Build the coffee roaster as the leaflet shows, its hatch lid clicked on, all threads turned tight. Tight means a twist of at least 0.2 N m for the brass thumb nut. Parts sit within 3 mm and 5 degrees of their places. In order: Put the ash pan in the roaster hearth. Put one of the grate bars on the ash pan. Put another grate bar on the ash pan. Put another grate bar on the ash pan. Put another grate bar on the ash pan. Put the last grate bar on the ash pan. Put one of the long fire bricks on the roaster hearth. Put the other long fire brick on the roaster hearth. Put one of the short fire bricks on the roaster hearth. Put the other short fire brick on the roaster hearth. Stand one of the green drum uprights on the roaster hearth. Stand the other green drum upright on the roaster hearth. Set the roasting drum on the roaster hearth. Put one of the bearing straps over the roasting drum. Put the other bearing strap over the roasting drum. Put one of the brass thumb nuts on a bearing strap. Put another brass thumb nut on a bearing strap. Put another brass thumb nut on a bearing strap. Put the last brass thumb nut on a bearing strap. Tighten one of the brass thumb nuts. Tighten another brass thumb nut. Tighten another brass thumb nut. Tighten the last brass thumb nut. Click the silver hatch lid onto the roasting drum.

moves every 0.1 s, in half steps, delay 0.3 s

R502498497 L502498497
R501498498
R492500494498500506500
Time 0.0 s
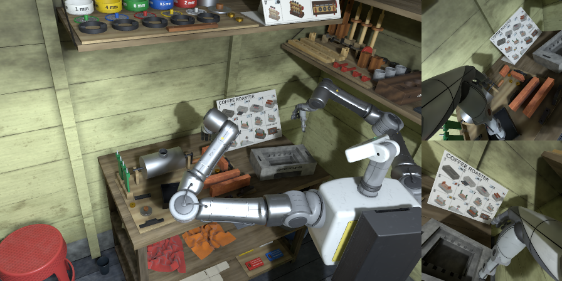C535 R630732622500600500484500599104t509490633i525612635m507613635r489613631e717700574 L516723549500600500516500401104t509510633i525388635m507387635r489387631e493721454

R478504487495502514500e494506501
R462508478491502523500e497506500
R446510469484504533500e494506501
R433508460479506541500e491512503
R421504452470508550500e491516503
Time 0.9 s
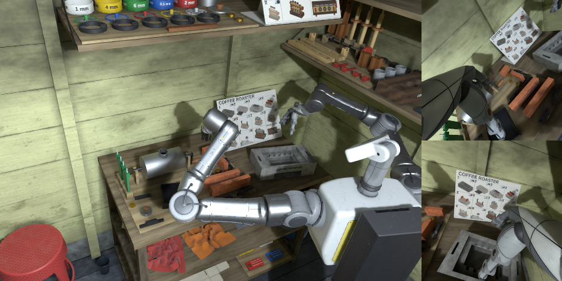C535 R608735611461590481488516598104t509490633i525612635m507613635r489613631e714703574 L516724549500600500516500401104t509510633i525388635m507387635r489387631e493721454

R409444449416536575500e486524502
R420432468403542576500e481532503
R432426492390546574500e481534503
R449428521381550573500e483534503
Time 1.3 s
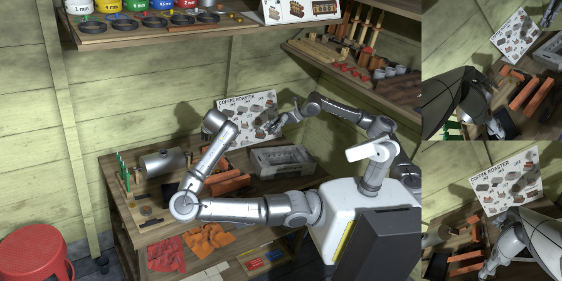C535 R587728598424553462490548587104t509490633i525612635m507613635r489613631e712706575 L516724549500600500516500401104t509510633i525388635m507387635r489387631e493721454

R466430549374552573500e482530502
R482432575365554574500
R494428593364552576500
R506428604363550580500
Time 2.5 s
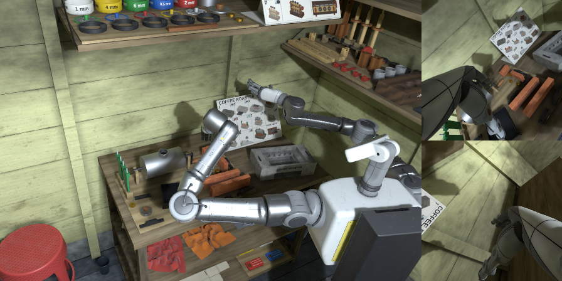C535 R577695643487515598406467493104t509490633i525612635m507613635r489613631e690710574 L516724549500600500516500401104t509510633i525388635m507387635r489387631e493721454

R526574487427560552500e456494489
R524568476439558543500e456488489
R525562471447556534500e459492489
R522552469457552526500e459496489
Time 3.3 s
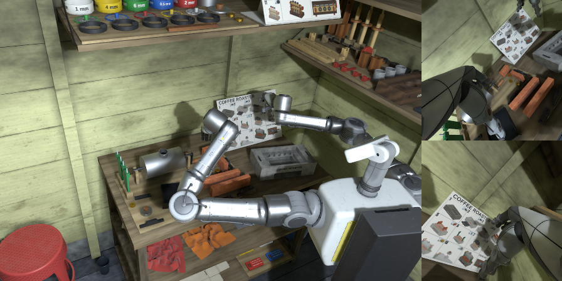C535 R588728639502593538485463592104t509490633i525612635m506613635r489613631e676708571 L516723549500600500516500401104t509510633i525388635m507387635r489387631e493720454

R510512490493516503500e480500493
R506502492497508500500e486496495
Re488500496
R502498497
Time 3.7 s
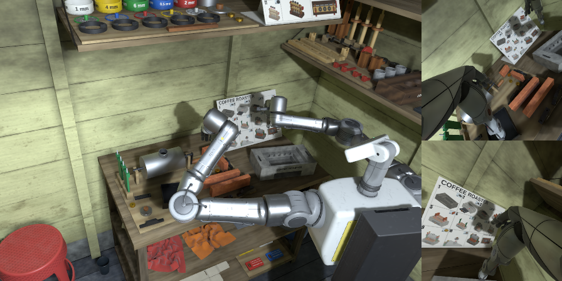C535 R591734634502596527509473596104t509490633i525612635m506613635r489613631e672709570 L516724549500600500516500401104t509510633i525388635m507387635r489387631e493721454

hold
hold
hold
hold
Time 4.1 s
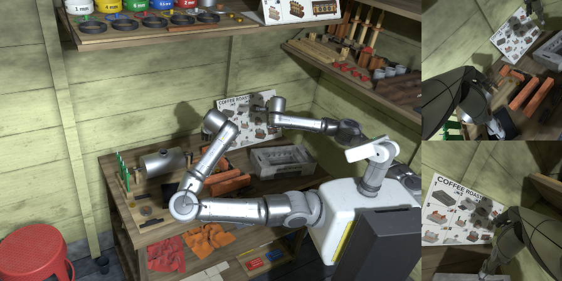C535 R591735634503597526511474596104t509490633i525612635m506613635r489613631e672709570 L516724549500600500516500401104t509510633i525388635m507387635r489387631e493721454

R505496496
R506496495
hold
hold
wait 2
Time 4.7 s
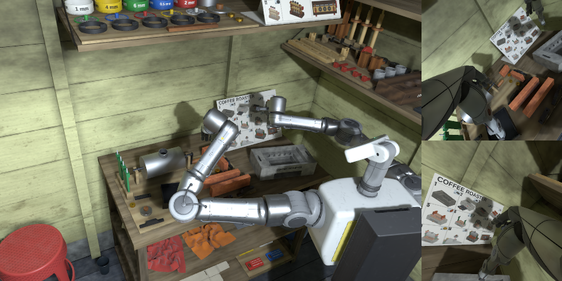C535 R591734634503597526510474596104t509490633i525612635m506613635r489613631e673709570 L516724549500600500516500401104t509510633i525388635m507387635r489387631e493721454

Rr499483501
Rr499454491
Ri501500500r500434460
Rr501450443
Rr502477452
hold
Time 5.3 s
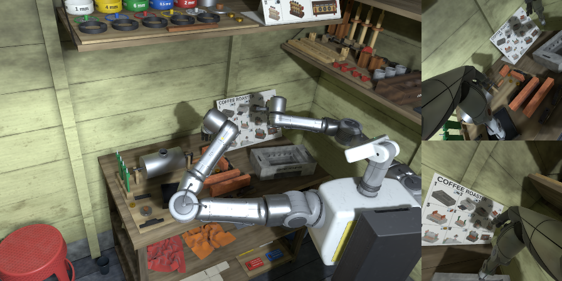C535 R591734634503597526510474596104t509490633i525612635m506613635r488581628e673709570 L516724549500600500516500401104t509510633i525388635m507387635r489387631e493721454

Rr501500493
R503500500t500503501i500498501m500499500r500500497
R503520500t501506501i500495501m500495500
R502546497t501509501i500492501m500492500
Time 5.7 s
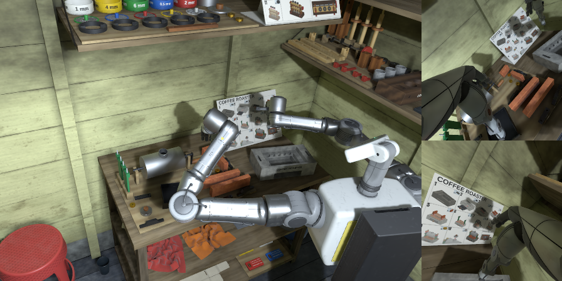C535 R591734634503597526510474596104t509490633i526612635m506613635r489543573e673709570 L516724549500600500516500401104t509510633i525388635m507387635r489387631e493721454

R502578497t502511500i500491500m500490500
R503600500t502509499m500489500
R503606500499502502500t501509500m500489500e498560496
R504598498t501509500i500498498m500489500e496552495
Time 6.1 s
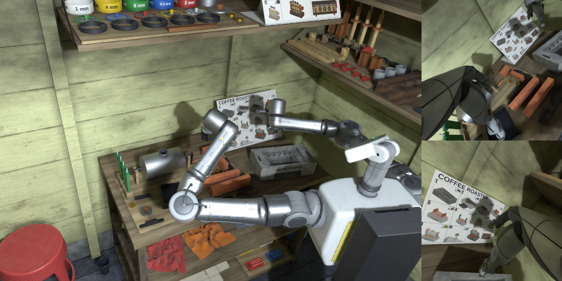C535 R591739634503597526511474596094t510496634i525604637m506608635r489543571e673712570 L516724549500600500516500401104t509510633i525388635m507387635r489387631e493721454

R502578497t502510500i500494499m500489500e497542493
R502558497t502510500i500491500m500489500
R502530497t502510500i500490500m500489500
R504510498t501508500i500489500m500495500
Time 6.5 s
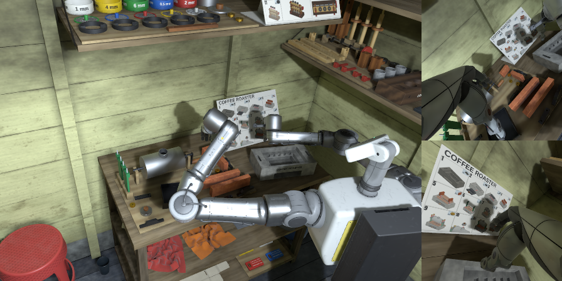C535 R591761634503597525511474596073t512508634i526599636m506595635r489543571e673724570 L516724549500600500516500401104t509510633i525388635m507387635r489387631e493721454

Rt500502500i500489500m500495500
Rt500502500i500495500
Rt500498500i500499500m501500500
Rt500505499i500498499m500497499
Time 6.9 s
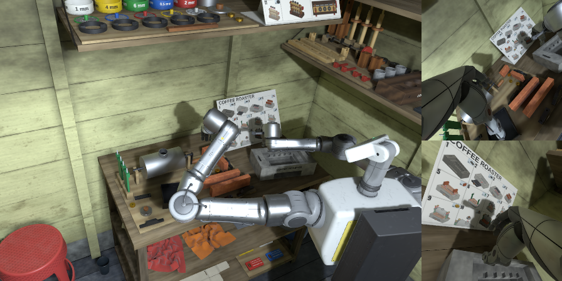C535 R591770634503597525511474596047t514520634i525586635m506582635r489543571e673729569 L516724549500600500516500401104t509510633i525388635m507387635r489387631e493721454

Rt500501500i500498500m501500500 B499501501
Rt500504500m500498500 B495506504
Rt500499501i500501501m500501501 B488514510
Ri500499500 B481522516
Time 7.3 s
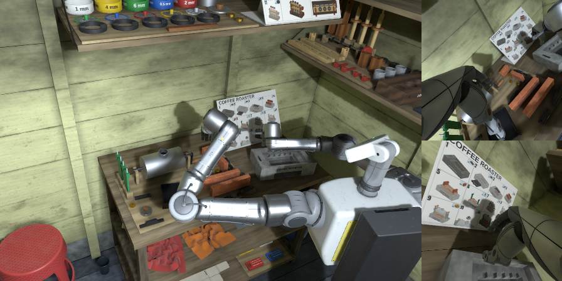C535 R591770634503597525511475596041t514522634i525581635m507579635r489543571e673729569 L515724549500600500516500401104t509510633i525388635m507387635r489387631e493721453

Rt500499500m500501500 B475529521
B469536526
B465541530
B461545533
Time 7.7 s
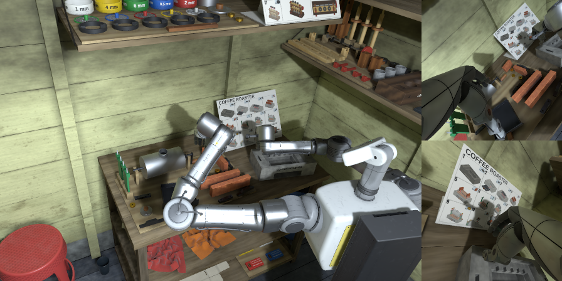C535 R579770625502597525508475596042t514522634i525580636m507580636r489543571e665729564 L506723537500600500519500402104t509510633i525388635m507387635r489387631e488721444

B458548535
B456549536
B455550537
L506496499 B456549537
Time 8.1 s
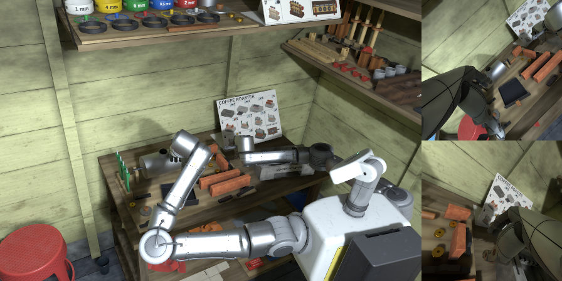C535 R547770598499597525499475597042t514522634i525580635m507580635r489543571e640729547 L483724504500600500528500404104t509510633i525388635m507387635r489387631e474721412

B459547535
B462543532
B466538528
B471533524
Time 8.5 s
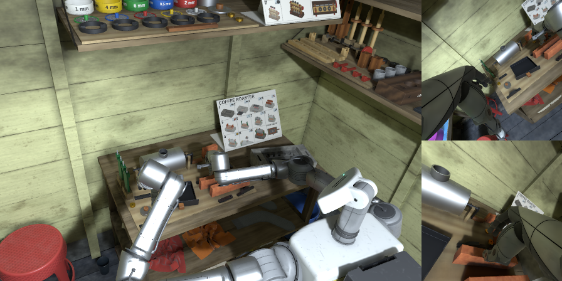C535 R509770558496597525487474596042t514522634i525580635m507580635r489543571e605729517 L458724457500600500540500408104t509510633i525388635m507387635r489387631e459720359

B478526519
B484519514
B491511508
hold
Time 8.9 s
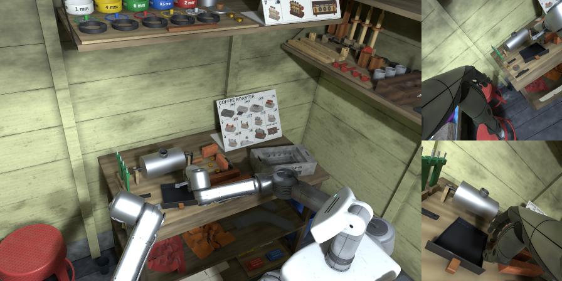C535 R490769532495597525480474594042t514522634i525580635m507580635r489543571e588729498 L445723427500600500547500412104t509510633i525388635m507387635r489387631e454720331

hold
hold
hold
hold
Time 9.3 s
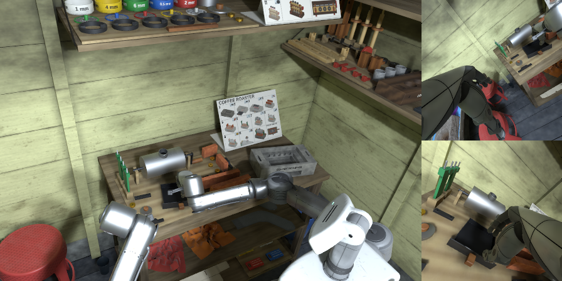C535 R486770528494597525479475594042t514522634i525580635m507580635r489543571e585729495 L443723422500600500548500412104t509510633i525388635m507387635r489387631e454720325

hold
hold
hold
R503518500
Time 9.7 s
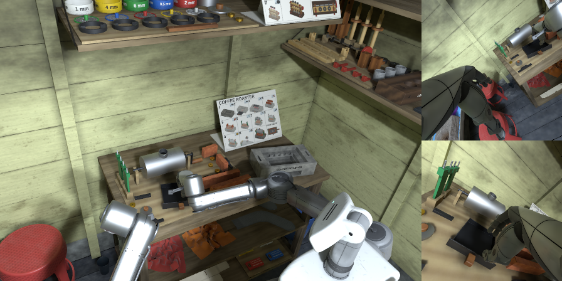C535 R486770527494597525479474594042t514522634i525580635m507580635r489543571e585729494 L443724422500600500548500412104t509510633i525388635m507387635r489387631e454721325

R502540497
R503554500500498500500
R503558500
R503556500502498501500
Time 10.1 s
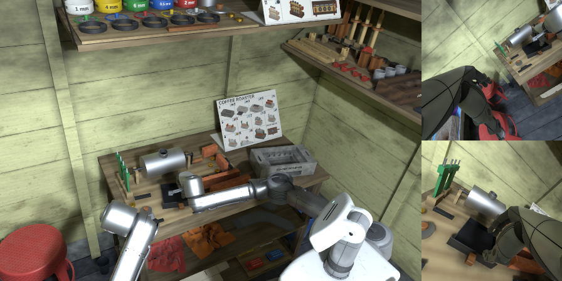C535 R486774527494597525479474594042t514522634i525580635m507580635r489543571e585731494 L443723422500600500548500412104t509510633i525388635m507387635r489387631e454720325

R503552500e495526489
R504548501e495522489
R504544498
R504534498
